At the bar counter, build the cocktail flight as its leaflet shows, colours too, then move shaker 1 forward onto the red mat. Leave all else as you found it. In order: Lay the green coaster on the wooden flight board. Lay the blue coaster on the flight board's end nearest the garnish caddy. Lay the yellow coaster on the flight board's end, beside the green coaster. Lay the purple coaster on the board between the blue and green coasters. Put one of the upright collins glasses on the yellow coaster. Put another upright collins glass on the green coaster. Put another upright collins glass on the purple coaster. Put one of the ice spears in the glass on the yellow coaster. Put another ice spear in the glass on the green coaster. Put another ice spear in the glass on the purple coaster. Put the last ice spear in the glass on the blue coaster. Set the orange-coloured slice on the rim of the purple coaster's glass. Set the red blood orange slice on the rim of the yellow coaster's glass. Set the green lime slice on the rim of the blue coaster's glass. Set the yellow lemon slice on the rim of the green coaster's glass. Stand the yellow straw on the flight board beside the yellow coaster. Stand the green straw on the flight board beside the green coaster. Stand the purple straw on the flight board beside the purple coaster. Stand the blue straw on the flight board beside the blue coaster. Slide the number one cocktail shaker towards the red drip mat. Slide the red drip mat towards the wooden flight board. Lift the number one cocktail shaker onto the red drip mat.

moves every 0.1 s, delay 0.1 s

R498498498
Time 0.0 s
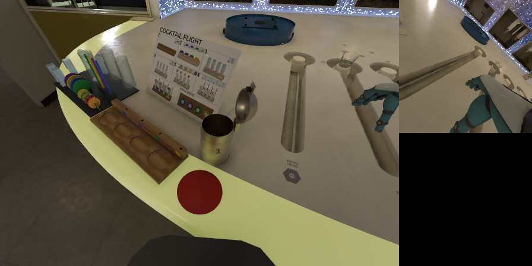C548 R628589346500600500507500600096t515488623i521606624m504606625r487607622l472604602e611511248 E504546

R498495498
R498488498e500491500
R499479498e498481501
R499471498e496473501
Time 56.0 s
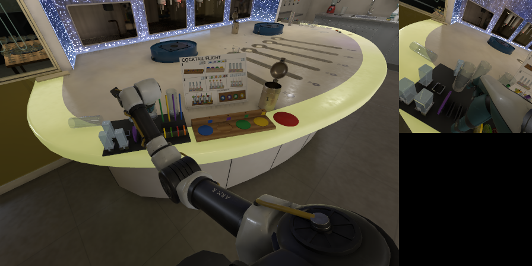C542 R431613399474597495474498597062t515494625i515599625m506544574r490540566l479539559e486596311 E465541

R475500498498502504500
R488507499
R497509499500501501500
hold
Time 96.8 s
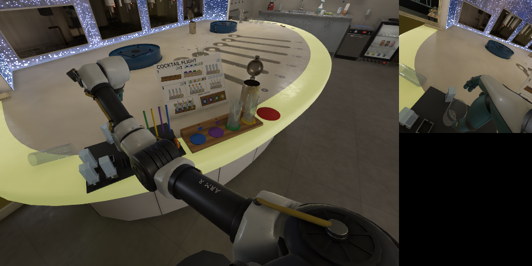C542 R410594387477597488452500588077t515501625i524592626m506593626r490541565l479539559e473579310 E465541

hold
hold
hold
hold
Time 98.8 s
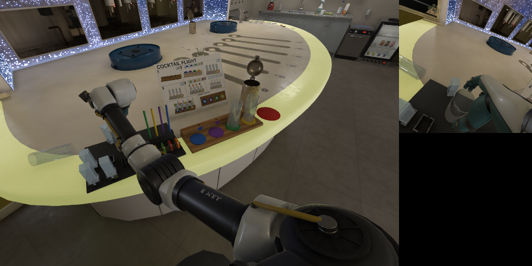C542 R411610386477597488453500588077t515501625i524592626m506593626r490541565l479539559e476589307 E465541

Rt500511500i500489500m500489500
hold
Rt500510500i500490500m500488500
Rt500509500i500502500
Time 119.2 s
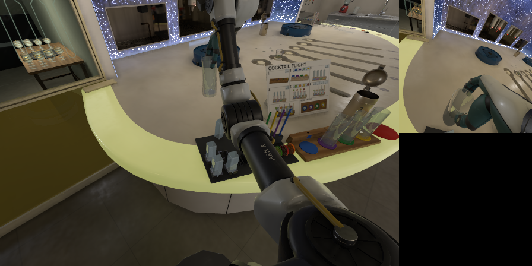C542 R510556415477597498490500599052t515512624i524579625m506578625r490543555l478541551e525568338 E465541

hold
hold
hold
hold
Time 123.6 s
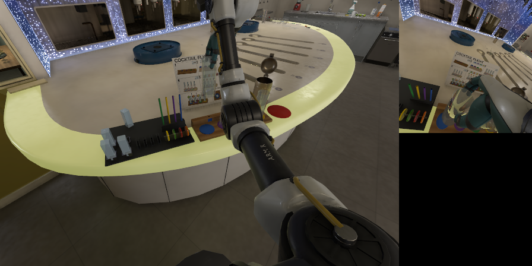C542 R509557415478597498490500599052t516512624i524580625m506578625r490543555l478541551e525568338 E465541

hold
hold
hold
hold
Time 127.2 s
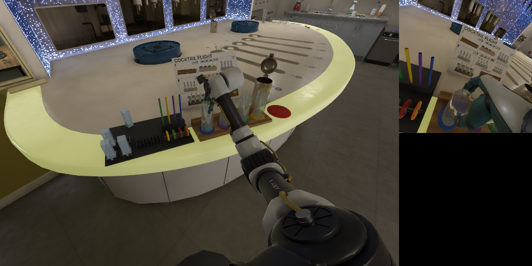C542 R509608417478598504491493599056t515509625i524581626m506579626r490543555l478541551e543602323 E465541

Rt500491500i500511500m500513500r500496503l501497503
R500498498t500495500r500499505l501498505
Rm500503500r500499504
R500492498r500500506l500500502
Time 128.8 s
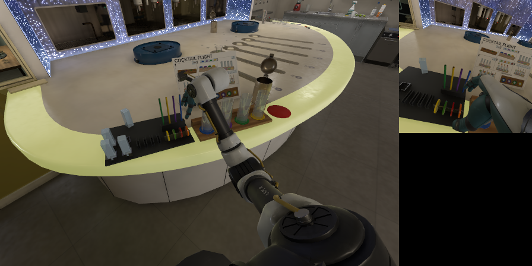C542 R482601398459591494482498598077t515501625i523593626m506593626r490540566l479539560e534607320 E465541

R455517464494492517500
R456517465494492517500
R457514466494492516500
R461510469495493513500
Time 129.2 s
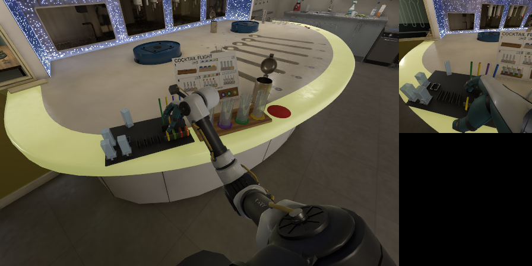C542 R463608384442579483471500596077t515501625i523593626m506593626r490540566l479539560e530616311 E465541

R469505476497495509500
R480502484498497506500
hold
R498499497
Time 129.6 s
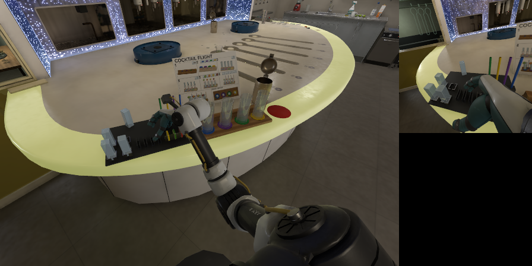C542 R452610376434571476465500594077t515501625i523593626m506593626r490540566l479539560e525621305 E465541

hold
hold
hold
hold
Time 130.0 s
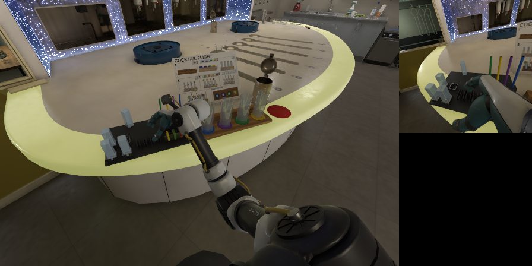C542 R452610376434571475465500594077t515501625i523593626m506593626r490540566l479539560e524621304 E465541

hold
R500499500
hold
hold
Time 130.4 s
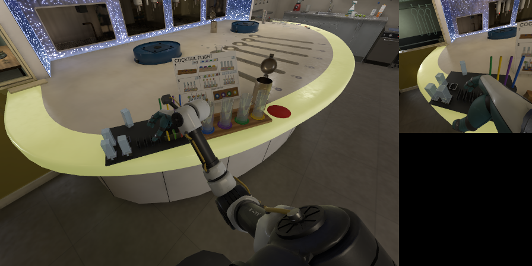C542 R452610376434571475465500594077t515501625i523593626m506593626r490540566l479539560e524621304 E465541

R499498498
hold
B501501500
B507506500
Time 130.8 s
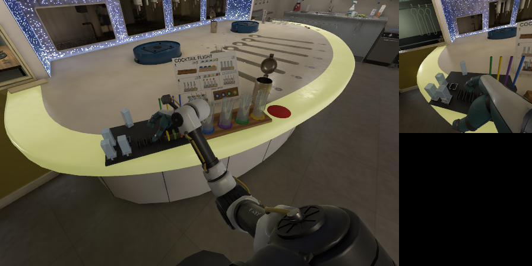C542 R452610376434571475465500594077t515501625i523593626m506593626r490540566l479539560e524621304 E465541

B517515500
B527524500
B534530500
B534530500
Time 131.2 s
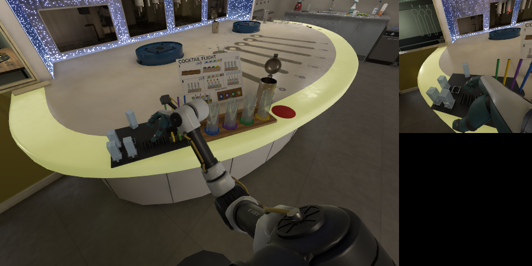C542 R451610376434571476465500594077t515501625i523593626m506593626r490540566l479539560e523621304 E464541

B528525500
B516515500
hold
hold
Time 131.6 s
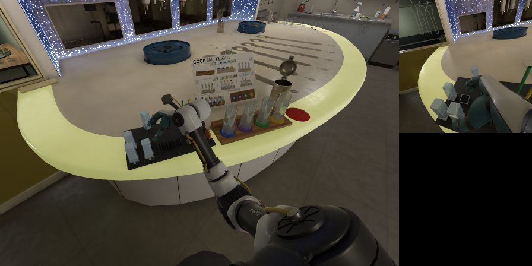C542 R454611375434571475465500594077t515501625i523593626m506593626r490540566l479539560e529621303 E465541

hold
hold
hold
hold
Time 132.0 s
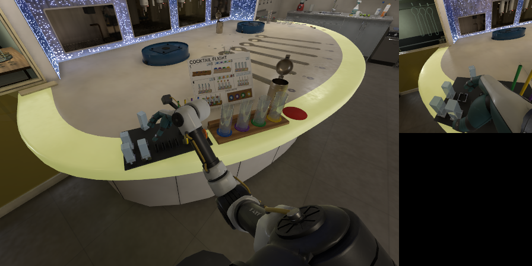C542 R452610376434571475465500594077t515501625i523593626m506593626r490540566l479539560e523621305 E464541

hold
hold
hold
hold
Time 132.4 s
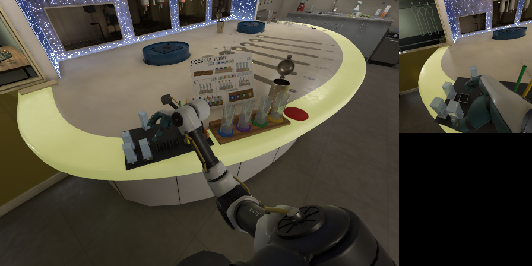C542 R452610376434571475465500594077t515501625i523593626m506593626r490540566l479539560e525621304 E465541

hold
Rm500499499
Rt500497500i498503500m499488497
Rt500493500i495508500m498468485
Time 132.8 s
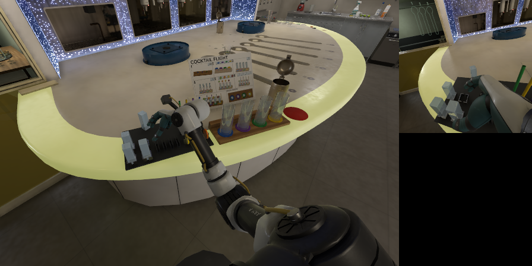C542 R452610376434571475465500594076t515501625i523593626m506591625r490540566l479539560e524621304 E465541

Rt500489499i493511499m499456462
Rt500490498i494508498m501468457
Rm501486472
Ri499502499m501497490
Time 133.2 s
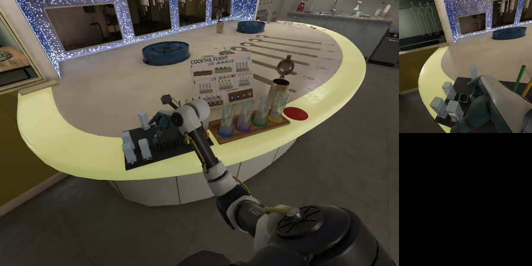C542 R452610376434571475465500594070t515489623i516603625m506545583r490540566l479539560e524621304 E465541

Rm500499494
hold
Rm500500497
hold
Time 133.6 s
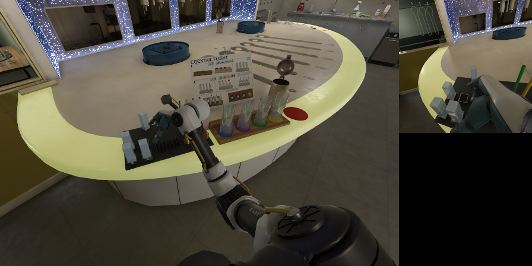C542 R452610376434571475465500594070t515488623i515602625m506544575r490540566l479539560e524621304 E465541

hold
hold
hold
hold
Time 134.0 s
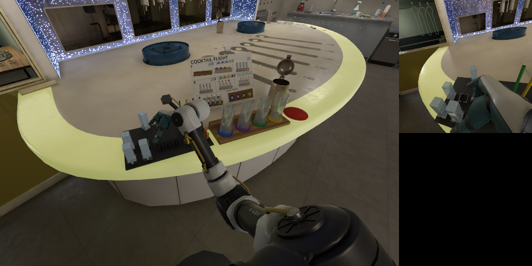C542 R452610376434571475465500594070t515488623i515602625m506544575r490540566l479539560e524621304 E465541

hold
hold
hold
hold
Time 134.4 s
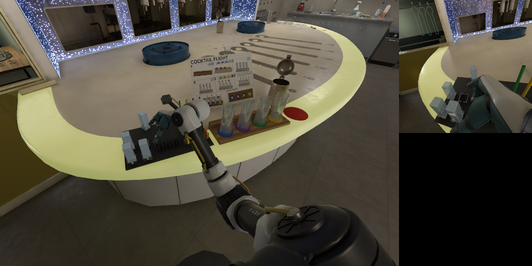C542 R452610376434571475465500594070t515488623i515602625m506544575r490540566l479539560e524621304 E465541

hold
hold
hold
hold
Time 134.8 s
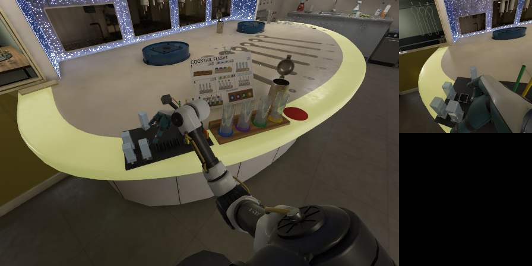C542 R452610376434571475465500594071t515488623i515603625m506544575r490540566l479539560e524621304 E465541

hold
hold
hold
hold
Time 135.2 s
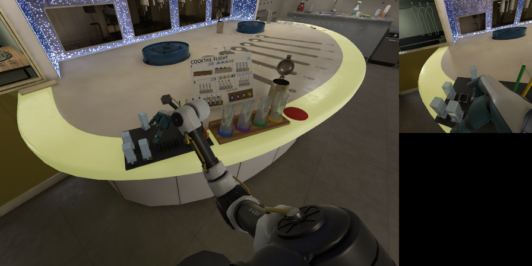C542 R452610376434571475465500594071t515488623i515603625m506544575r490540566l479539560e524621304 E465541

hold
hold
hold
R494504495500502500500t500513502i499493501
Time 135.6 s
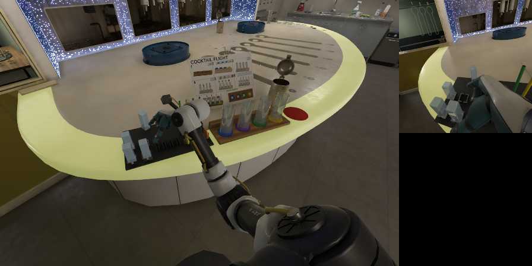C542 R452610376434571475465500594071t515488623i515603625m506544575r490540566l479539560e524621304 E465541

R488511492500504500500t500518502i499488501
R481518489500505500500i500490500
R478520489501505500500t500511500i500495499
R480518491t500511500i500493499
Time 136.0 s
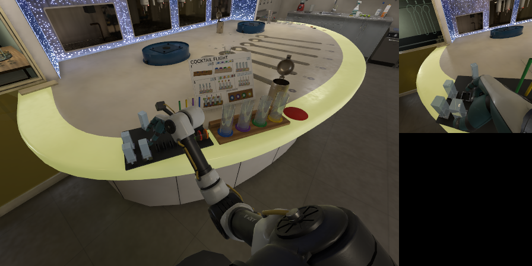C542 R447616373433571479470500595047t515505625i515590626m506544575r490540566l479539560e519624299 E465541

R485514494t500505500i500490500
R492508496t500504500i500490500
Rt500502500i500496500
Ri500497500
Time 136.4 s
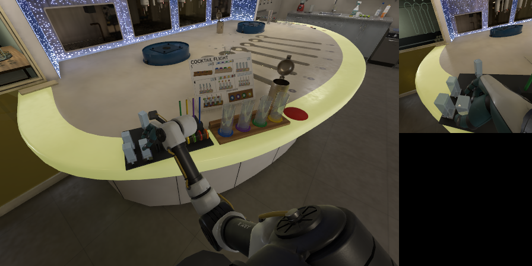C542 R442621372432571480472500596034t515512625i515580626m506544575r490540566l479539560e513626293 E465541

Rt500502500
Ri500496500
Rt500503500i500495500
Rt500512500i500487500
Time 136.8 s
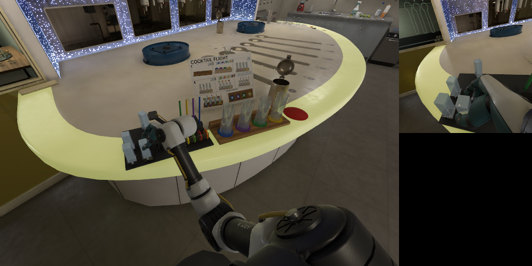C542 R442621372432571480472500596031t515515625i515577626m506544574r490540566l479539560e512626293 E465541

R500498499i500487500
Rt500512500i500493500
Rt500501499i500496499
Rt501505498i502491497m500500498r500500499l500500499
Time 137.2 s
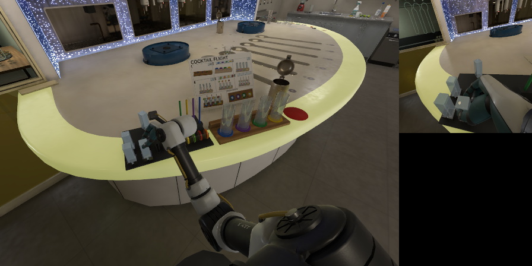C542 R442621372432571480472500596017t515524625i515569626m506544574r490540566l479539560e512626293 E465541

Rt501507498i502488497m500500497r500500497l500500497
Rt501510498i501491498m500500497l501500497
Rt501511498m500500497r500500497
Rm500500497r500500497l501501497
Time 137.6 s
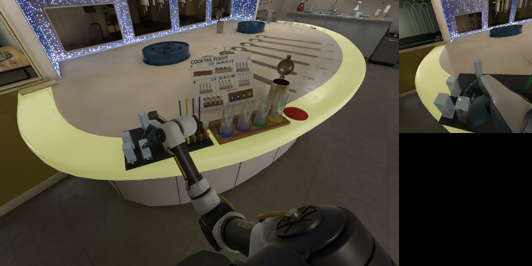C542 R442621372432571480472500596018t515522624i515566626m506544571r490540563l479539557e512626293 E465541

Rt501510498i501491498m500500497
Rm500500497r500500497l500500498
Rm500500497r500500497l500500498
R500496498
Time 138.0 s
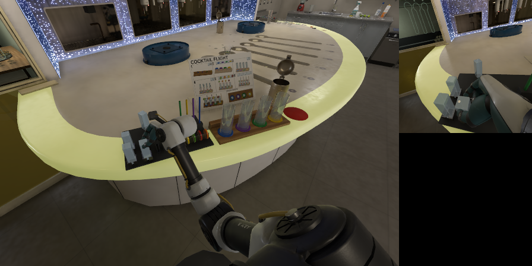C542 R442621372432571480472500596017t515523624i515566626m506544567r490540560l479540554e512626293 E465541

R500487498m500500497r500501497l500501498
R500477499
R500474500500502500500
R503476501500504500500t501509498m500501498r499501499l500501499
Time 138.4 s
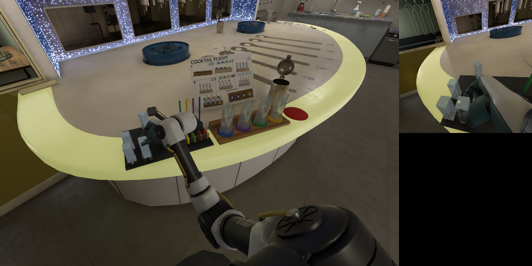C542 R442616372432571481472499596017t515523624i515566626m506544564r490541557l479540552e512625294 E465541

R511474506500507500500
R520468512500510500500
R530464518500513500500r500502499
R536462521500514500500
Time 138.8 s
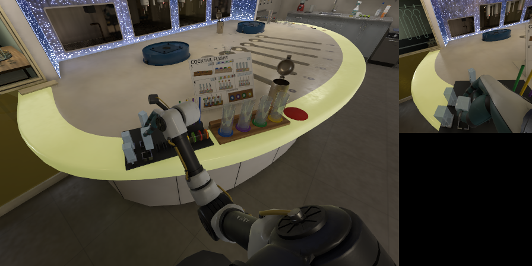C542 R448606376430571488482500598018t515523624i515566626m506545562r490542556l478541551e512623298 E465541

R541463523500515500500
R543463523500515500500
R544466522500515500500
R545468522500515500500
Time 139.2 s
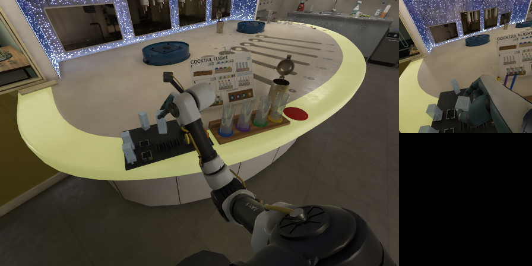C542 R464592386429571502503500600018t515523624i515566626m506545562r490543556l478541551e521618308 E465541

R547470522500515499500
R548471522500515499500
R548473520501515500500
R549476520501516500500
